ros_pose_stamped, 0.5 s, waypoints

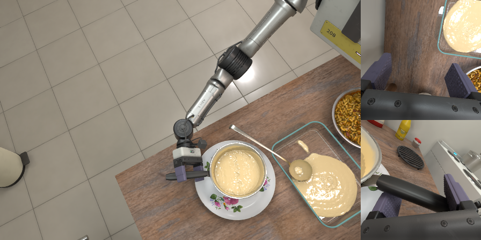R 767 -15 126, 51 86 -5, 60 -31 74, 74. L 304 489 283, 37 6 -93, -19 -97 -14, 94. Camera 818 185 1178, -14 -35 -93, -78 62 -11
right_pose: {position: {x: 0.7673, y: -0.0153, z: 0.1259}, orientation: {x: -0.432, y: -0.584, z: -0.684, w: 0.071}}
right_gripper: {position: 0.0743}
left_pose: {position: {x: 0.3039, y: 0.4891, z: 0.2835}, orientation: {x: -0.976, y: 0.106, z: -0.182, w: 0.051}}
left_gripper: {position: 0.0940}

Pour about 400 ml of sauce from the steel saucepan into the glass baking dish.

right_pose: {position: {x: 0.7695, y: -0.0185, z: 0.0968}, orientation: {x: -0.455, y: -0.577, z: -0.673, w: 0.089}}
right_gripper: {position: 0.0720}
left_pose: {position: {x: 0.3054, y: 0.4896, z: 0.2841}, orientation: {x: -0.976, y: 0.106, z: -0.182, w: 0.052}}
